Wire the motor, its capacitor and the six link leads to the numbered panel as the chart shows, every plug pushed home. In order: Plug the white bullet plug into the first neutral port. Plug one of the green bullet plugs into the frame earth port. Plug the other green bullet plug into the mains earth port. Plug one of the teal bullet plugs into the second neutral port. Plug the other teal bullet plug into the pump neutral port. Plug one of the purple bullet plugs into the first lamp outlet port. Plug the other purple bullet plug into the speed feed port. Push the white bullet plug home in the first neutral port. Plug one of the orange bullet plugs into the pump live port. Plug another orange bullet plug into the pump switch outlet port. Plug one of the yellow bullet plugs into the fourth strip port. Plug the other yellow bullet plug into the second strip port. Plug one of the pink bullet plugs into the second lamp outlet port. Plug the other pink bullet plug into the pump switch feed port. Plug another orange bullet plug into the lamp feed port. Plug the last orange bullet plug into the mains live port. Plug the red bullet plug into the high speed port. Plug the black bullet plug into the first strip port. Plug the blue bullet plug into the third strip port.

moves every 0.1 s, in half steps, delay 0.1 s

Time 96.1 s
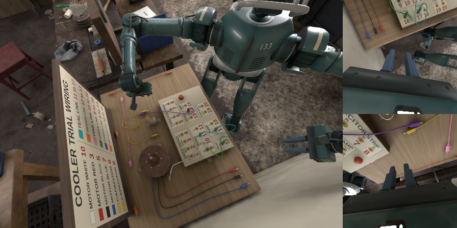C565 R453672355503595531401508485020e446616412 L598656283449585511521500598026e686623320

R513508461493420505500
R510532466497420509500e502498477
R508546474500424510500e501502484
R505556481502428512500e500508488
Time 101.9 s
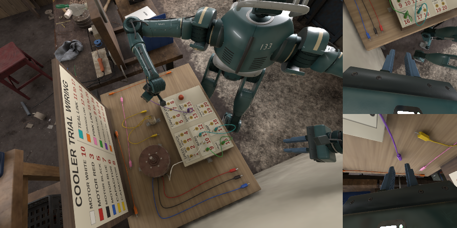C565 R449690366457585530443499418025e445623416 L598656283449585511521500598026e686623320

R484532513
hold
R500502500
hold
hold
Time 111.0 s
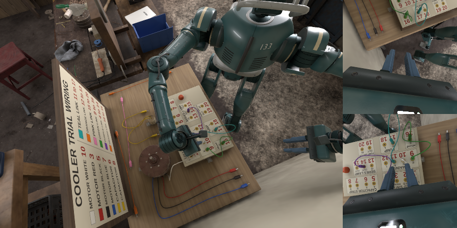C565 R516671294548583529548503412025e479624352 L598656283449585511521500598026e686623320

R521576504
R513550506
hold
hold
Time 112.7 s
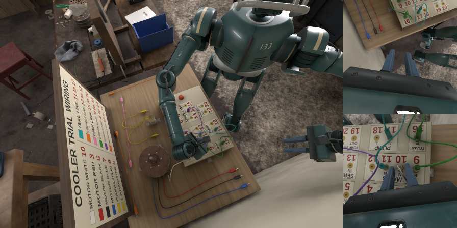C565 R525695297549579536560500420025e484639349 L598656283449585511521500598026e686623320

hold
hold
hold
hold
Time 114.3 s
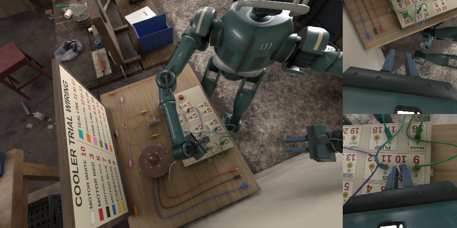C565 R524695297550579536560499420011e484639349 L598656284449585511521500598026e686623320

R500504502
hold
R500502502
hold
hold
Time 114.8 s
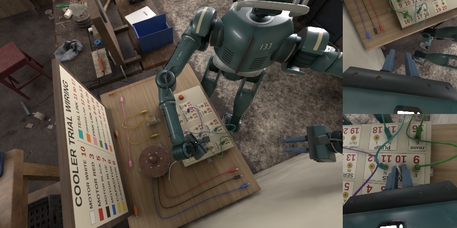C565 R524695297549579536559499420011e484639350 L598656283449585511521500598026e686623320

R500502502500500500514
Re500492498
R500502500
hold
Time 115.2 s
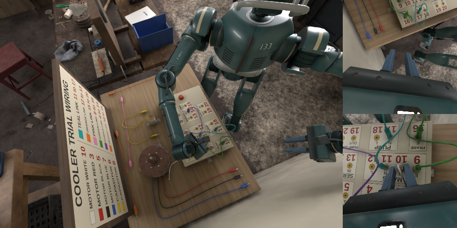C565 R524696298549579536560500420025e483638350 L598656283449585511521500598026e686623320

R493480495
R481444487
R470412491507512505500
R465396508518530511500
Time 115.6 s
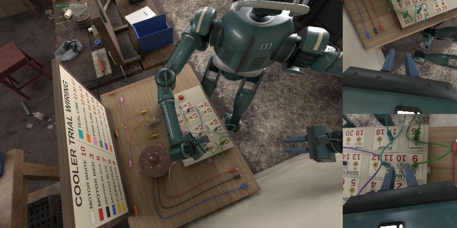C565 R522688296549579536559500419025e484635349 L598656283449585511521500598026e686623320

R460396538529546515500e442442539 Le500502500
R458412572537556516500e417446568
R458440593542562517500e410456587
R459462603546566520500
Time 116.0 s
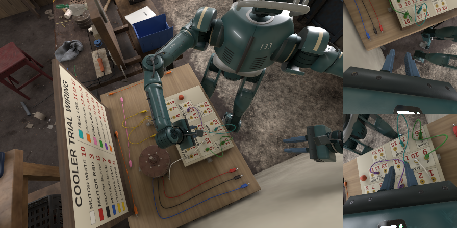C565 R513667306553578535525525406025e472624357 L598656283449585511521500598026e686624320

R462478604550566520500
R463488602550564518500
R465496598550564520500
R466500595552564519500e460488594
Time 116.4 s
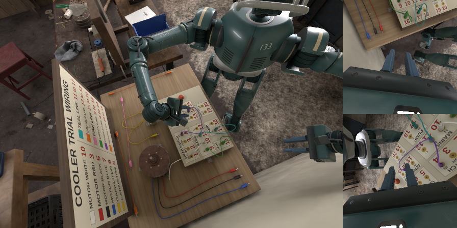C565 R505663328558574534475556421025e455619378 L598656283449585511521500598026e686624320

R465504591552562519500e468490595
R467508591554560519500e474498596
R469512591554560517500e482506591
R469512589554558517500
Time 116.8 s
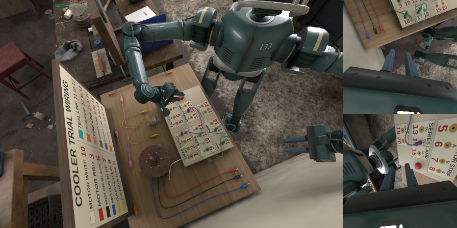C565 R498664348563570533438571468025e447617399 L598656283449585511521500598026e686624320

R467514591556558518500
R467518591558556518500
R466522595558556518500
R466526595558554518500
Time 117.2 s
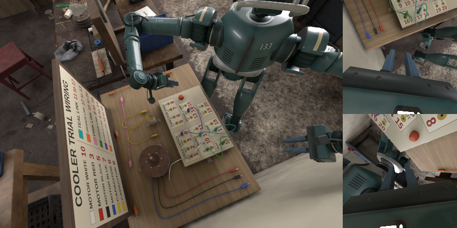C565 R491667368568566532427563527025e445621421 L598656283449585511521500598026e686624320

R465532602560554516500
R464538606562554515500
R462546608560550516500
R462554608555544515500
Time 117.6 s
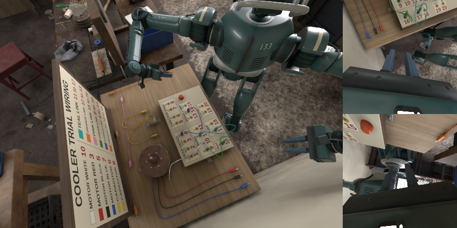C565 R483674390574561531443531576025e450630443 L598656283449585511521500598026e686624320

R464564604545536512500e542508574
R468572595532524509500e532486553
R473576576519512505500
R480578550
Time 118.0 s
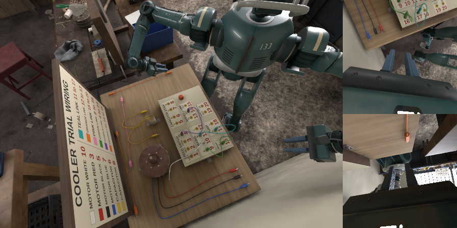C565 R476688411576557530462502593025e458632460 L598656283449585511521500598026e686624320

R489558528
R494528513500500502500
R498506502
hold
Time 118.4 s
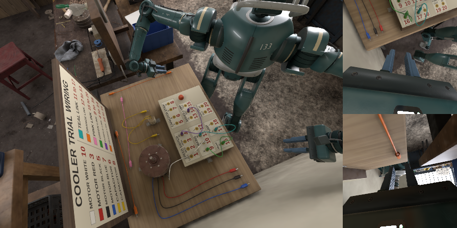C565 R474697417576557530463500593025e458631460 L598656283449585511521500598026e686624320

hold
hold
hold
R502498498
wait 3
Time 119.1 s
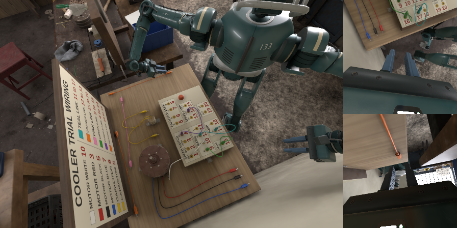C565 R474697416576558530463500593025e458631460 L598656283449585511521500598026e686624320

R516522507
R529542513500498500500
R527542514
R518532509
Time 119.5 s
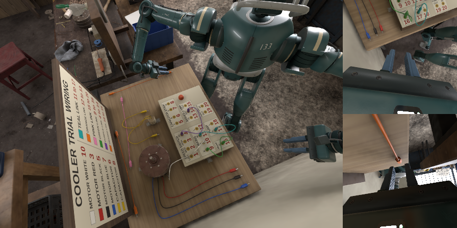C565 R478703418576557531462500593025e458631460 L598656283449585511521500598026e686624320

R511520506
R507512503
R504508501
R502504500
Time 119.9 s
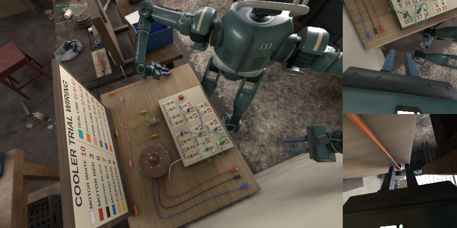C565 R480707419576557531462500593025e458631458 L598656283449585511521500598026e686624320

hold
hold
R502504500500500500475
hold
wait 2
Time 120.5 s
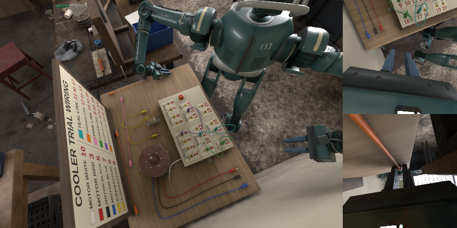C565 R480707419576557531462500592013e457631458 L598656283449585511521500598026e686624320

hold
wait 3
R505464495
R510422486496498501500
R518396474482492499500
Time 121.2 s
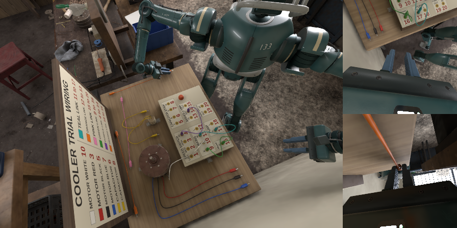C565 R481701418576558531462500592012e458631460 L598656283449585511521500598026e686624320

R524388461467486498500
R529386448457478496500e518516523
R536390439449474497500
R544394427441468498500
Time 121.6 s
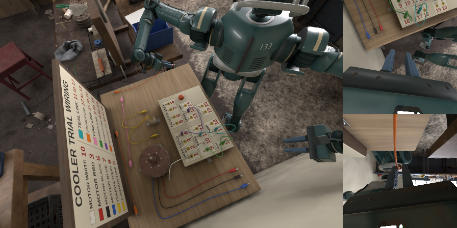C565 R486678409573565524451524584012e464631467 L598656283449585511521500598026e686624320

R551404420437464499500
R555416411431460502500
R556428405430458504500
R559440400430456508500
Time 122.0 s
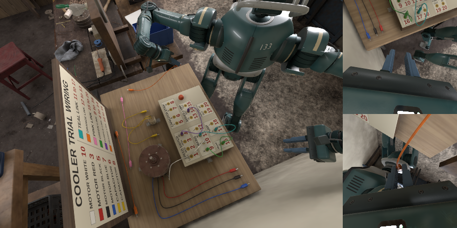C565 R497659391566574510431555547012e459633460 L598656283449585511521500598026e686624320

R563454395431454510500
R566470391431452514500
R566484389434452516500
R567500386436452519500e476450386
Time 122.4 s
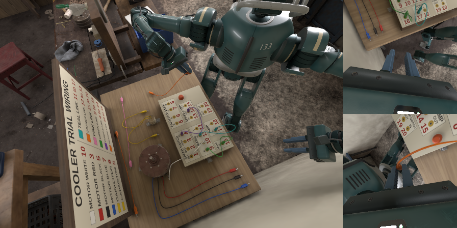C565 R511651369559581494419558491012e449626440 L598656283449585511521500598026e686624320

R568516382437452523500
R565536387441454525500
R560554394447458524500
R556570403453462523500
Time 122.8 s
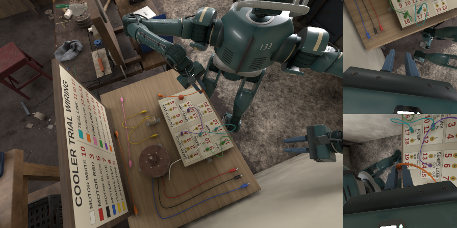C565 R525656344550583477424530442012e446617413 L598656283449585511521500598026e686624320

R549582412461466521500e520508393
R542596428471476517500e522520407
R533600443480486512500e521530425
R520594464
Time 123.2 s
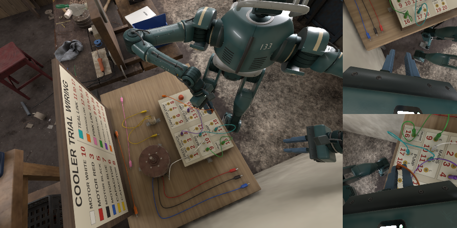C565 R535675327545583467437503423012e450619390 L598656283449585511521500598026e686624320

R511580480496498501500
R505550491
hold
hold
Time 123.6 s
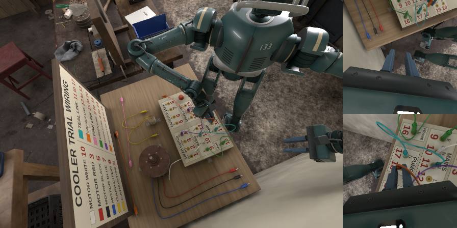C565 R538688323545582465438500421012e452626383 L598656283449585511521500598026e686624320

R500500500
hold
hold
R502508498498498502500
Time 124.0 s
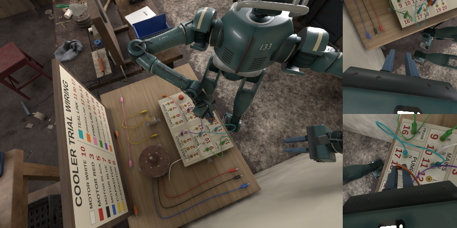C565 R538688323545582465438500421012e452627383 L598656283449585511521500598026e686624320

R504516497498496502500
R502516498498496500500
R500510498
R500508498
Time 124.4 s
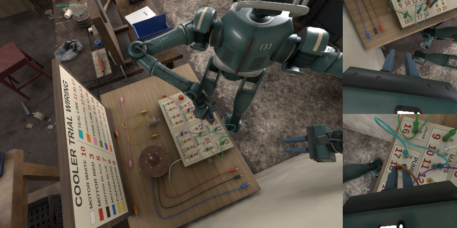C565 R538691323545582465440499420012e453628382 L598656283449585511521500598026e686624320

R500510500
R500516500
R500524500
R500530500
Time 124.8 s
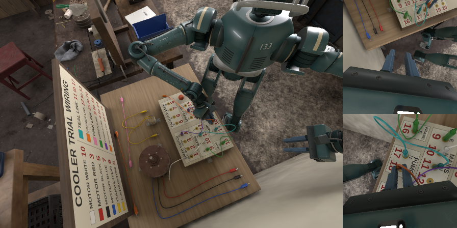C565 R538692323545582464440498420012e453629382 L598656284449585511521500598026e686624320

R500526498
R500524498
R500522498
hold
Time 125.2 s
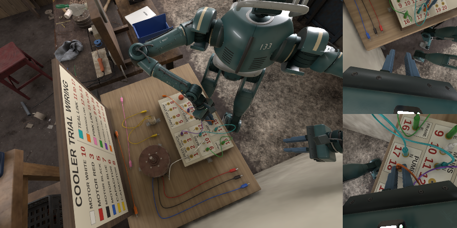C565 R538695323546581464440499420012e453631382 L598656284449585511521500598026e686624320

hold
R500510500
R500504500
R500502500
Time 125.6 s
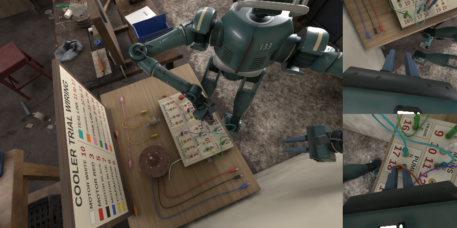C565 R538695323546581464440499420012e453631382 L598656283449585511521500598026e686624320

hold
hold
hold
R500502500500500500513
hold
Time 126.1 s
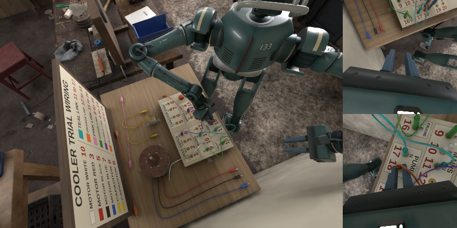C565 R538695323545582465440499420012e453631382 L598656283449585511521500598026e686624320

hold
hold
R492480503
R482448513502500502500
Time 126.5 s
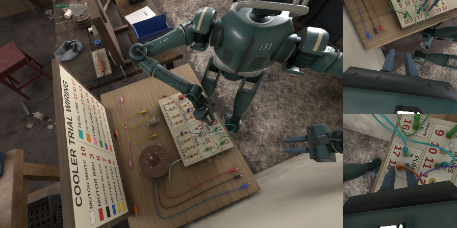C565 R538694323545582465440499420025e453631382 L598656283449585511521500598026e686624320

R473420521507502505500e488444533
R466404526512502510500e490432534
R455402534519500515500
R441412547526500518500
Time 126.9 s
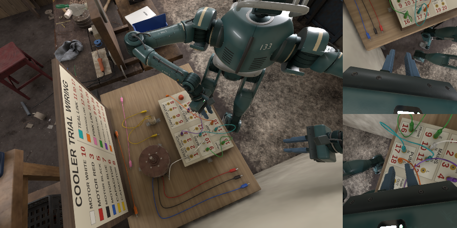C565 R531677328540586469439500421025e451620388 L598656283449585511521500598026e686624320

R425432558528502521500
R410456567531502525500
R401482572535502526500e493484550
R396500575535502528500e493492550
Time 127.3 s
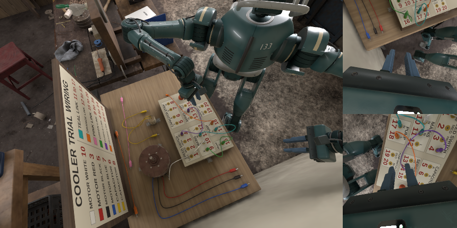C565 R514664341525596488437506422025e449612398 L598656283449585511521500598026e686624320

R398516575534502529500e494502546
R400528575533502527500
R403540570531504525500
R408552567527502524500
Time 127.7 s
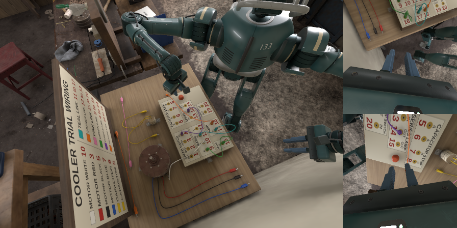C565 R493668356506599511434512426025e447613410 L598656283449585511521500598026e686624320

R414564562524502522500
R428572551517502515500
R444576540510500510500
R464576527505500505500
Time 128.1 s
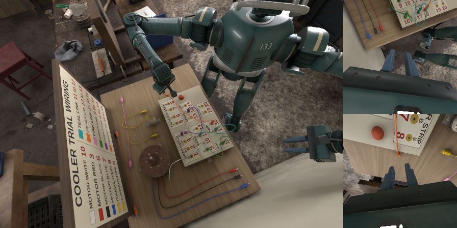C565 R476682368494597525431514429025e445620419 L598656283449585511521500598026e686624320

R482556513
R495526505
hold
R500500500
